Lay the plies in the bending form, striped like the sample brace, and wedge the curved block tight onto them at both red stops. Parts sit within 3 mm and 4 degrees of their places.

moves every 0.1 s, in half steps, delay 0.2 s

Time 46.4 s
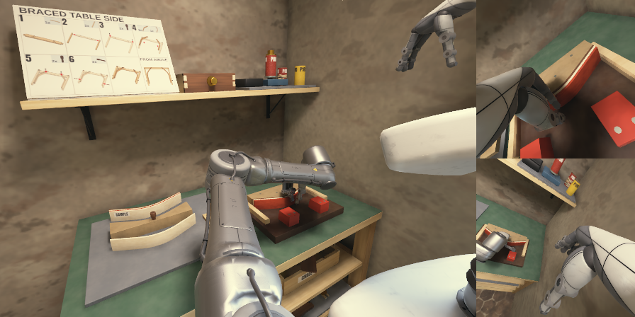C518 R618492405500600500481500598104t509490633i525612635m507613635r489613631e671505353 L552613452500600500550500413003t516464634i517438635m507453580r489456571e489553380

L501488496
L503468490i499494501
L499450486
L488446487i500501500
L460454482
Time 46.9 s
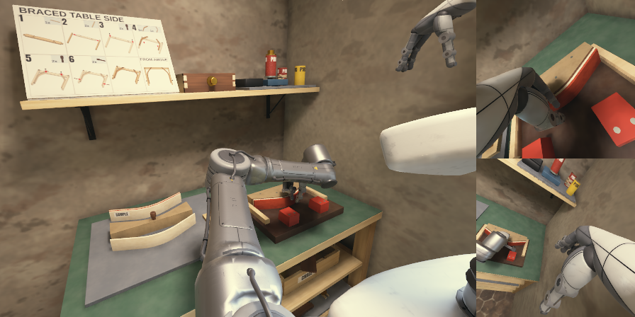C518 R618492406500600499481501598104t509490633i525612635m507613635r489613631e671505353 L553609451500600500550500413005t516464634i516433636m507453580r489456571e489550379

L424474472e426480482
L396490464e401486474
L388496462e397492467
L386498461e396500462
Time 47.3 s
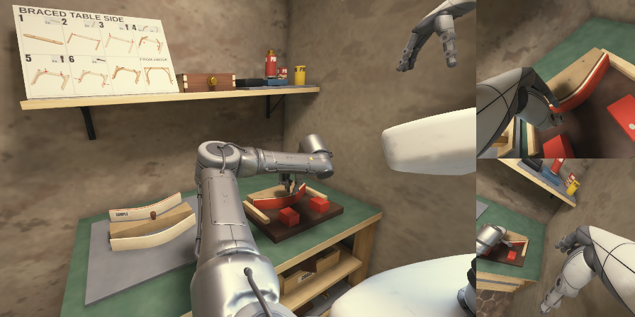C518 R618492405500600500481500598104t509490633i525612635m507613635r489613631e671505353 L542601447500600500550500413004t516464634i517434636m507453580r489456571e475546375

L389498461e399502456
L389500461e404498450
L388500462
L388500462
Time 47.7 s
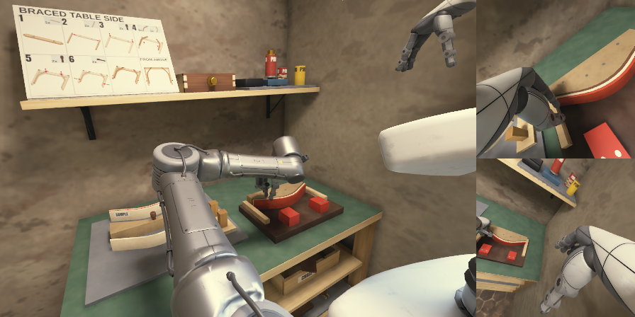C518 R618492405500600500481500598104t509490633i525612635m507613635r489613631e671506352 L519601439500600500550500413004t516464634i517434636m507453580r489456571e453545366

L388498462
L389498461e421500430
L389498461e427496425
L391500462
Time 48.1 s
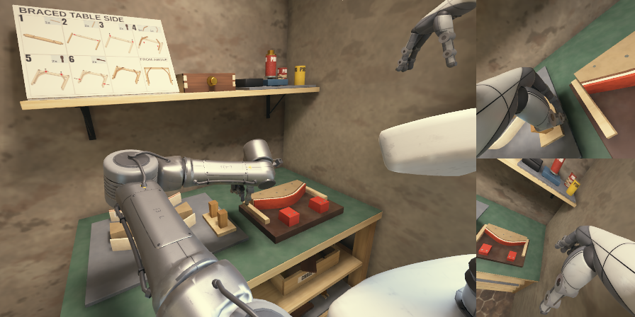C518 R617492405500600500481500598104t509490633i525612635m507613635r489613631e671506352 L495601431500600500550500413004t516464634i517434636m507453580r489456571e434545351

L391500462
L391498462
L391498462
L391498462e456498416
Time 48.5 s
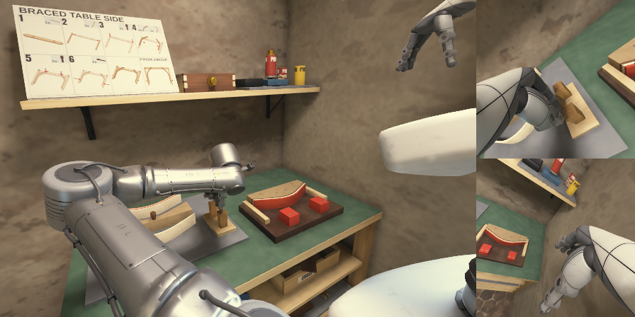C518 R617492405500600500481500598104t509490633i525612635m507613635r489613631e671506353 L472601424500600500550500413004t516464634i517434636m507453580r489456571e420546334

L391498462e462496415
L391498462e468500417
L391500462e472502419
L401512465e480504433
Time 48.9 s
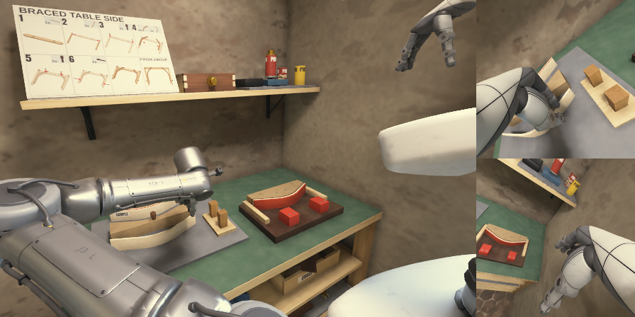C518 R617492405500600500481500598104t509490633i525612635m507613635r489613631e671506353 L446601415500600500550500413004t516464634i517434636m507453580r489456571e412546315

L418534470
L446546480
L472544489
L493530496
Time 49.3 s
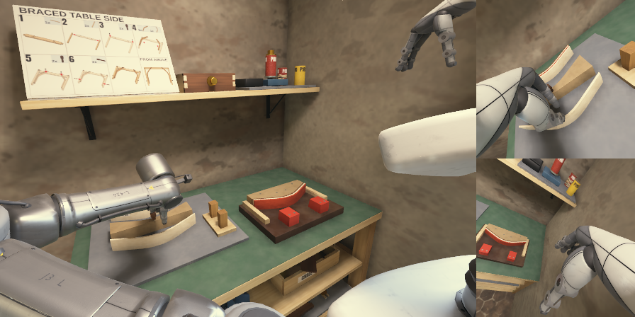C518 R617491405500600500481500598104t509490633i525612635m507613635r489613631e671506353 L429607409500600500550499413004t516464634i517434636m507453580r489456571e408548303

L501512498
hold
hold
hold
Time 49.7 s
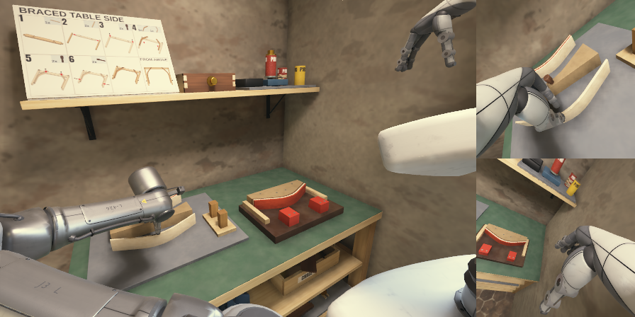C518 R617492405500600500481500598104t509490633i525612635m507613635r489613631e671506353 L427612409500600500550500413004t516464634i517434636m507453580r489456571e408549303

hold
hold
L504498498
L506498500
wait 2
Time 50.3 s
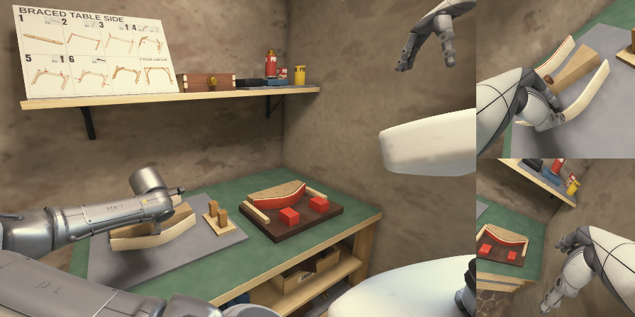C518 R617492405500600500481500598104t509490633i525612635m507613635r489613631e671506353 L428612409500600500550500413004t516464634i517434636m507453580r489456571e408549303

hold
L501514498
L501528498
L501532498
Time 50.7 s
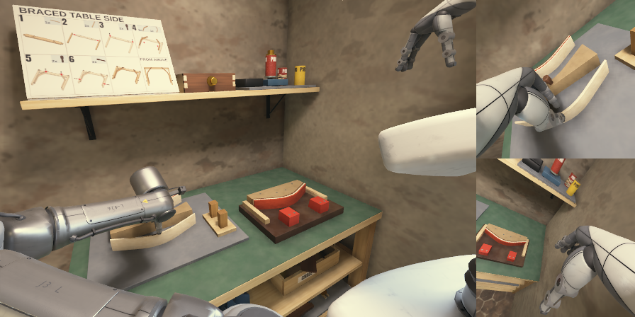C518 R617491405500600500481500598104t509490633i525612635m507613635r489613631e671506353 L428613409500600500550500413004t516464634i517434636m507453580r489456571e408549303

L500526497
L501516496
hold
L501498498
